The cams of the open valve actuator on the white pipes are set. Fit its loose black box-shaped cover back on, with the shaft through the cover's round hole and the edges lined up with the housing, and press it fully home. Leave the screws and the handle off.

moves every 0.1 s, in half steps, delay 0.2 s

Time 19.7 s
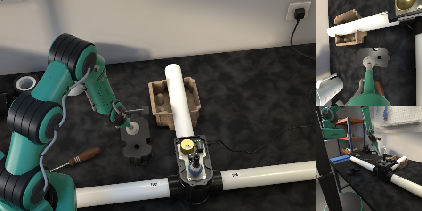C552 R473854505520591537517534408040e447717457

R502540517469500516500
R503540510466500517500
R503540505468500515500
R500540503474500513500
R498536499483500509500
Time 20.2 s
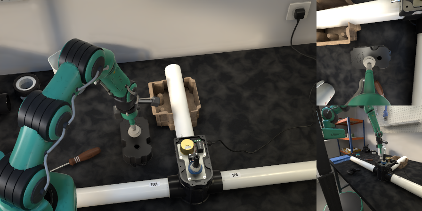C552 R474865510506599511513510401040e450728464

R500524497492500504500
R500514497497500500460
R500506497
R500502500
hold
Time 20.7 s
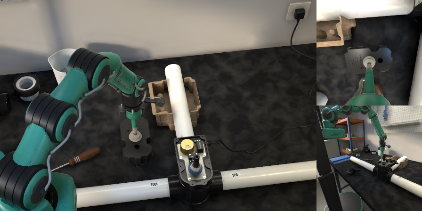C552 R474873510500600499513499401040e452740468

R500500500
hold
hold
hold
hold
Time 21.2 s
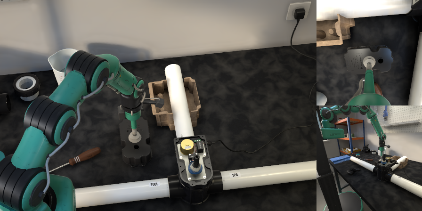C552 R474873509500600499513499401000e452741468

hold
R503502505
R502504507
hold
R502502504
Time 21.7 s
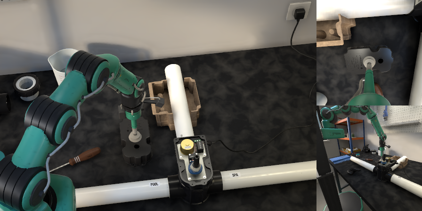C552 R474873510500600499513499401000e452742469

hold
R502500504
R503488502
R503470502
R504446501507500498500
R505428497515500494500
R512418494523500490500
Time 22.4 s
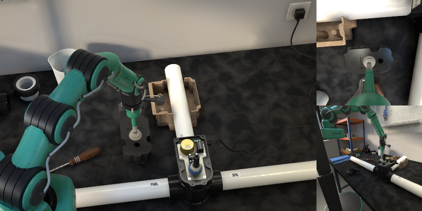C552 R474870510500600500513500401000e452739468

R516420492527500485500
R523422490529500482500
R527424488529500482500
R534422483522500485500
R544418476516502487500
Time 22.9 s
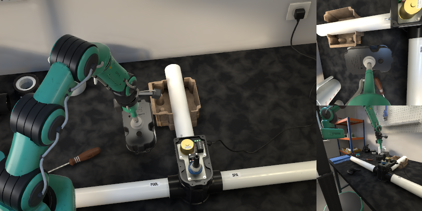C552 R477848507513597522515520403000e448715457

R553420471506502489500
R560426466498500493500e498446445
R567434461487502500500
R573444456478502508500
R577460454473500515500
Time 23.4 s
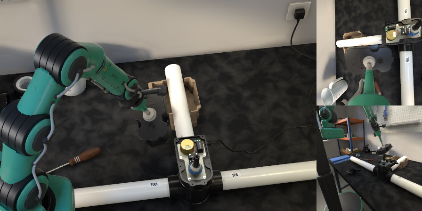C552 R489826499524591533517529406000e446699441

R577470454471500518500
R580482451471502521500
R581494449474500523500
R573512453481500518500
R562524457489500511500
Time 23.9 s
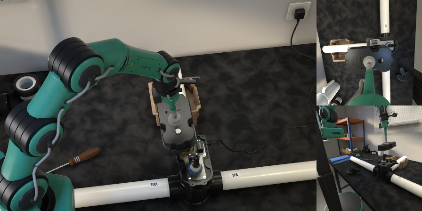C552 R510815484510599510514508401000e457700437

R541532471
R524536486
R512532494498500499500
R506524499
R505518504
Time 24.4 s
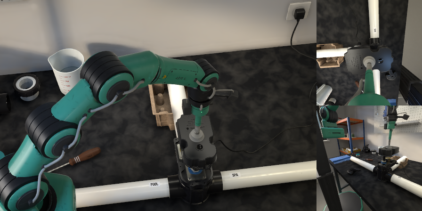C552 R524822474500600500514500401000e469711437

R502512504
hold
R503502502503500500500
hold
hold
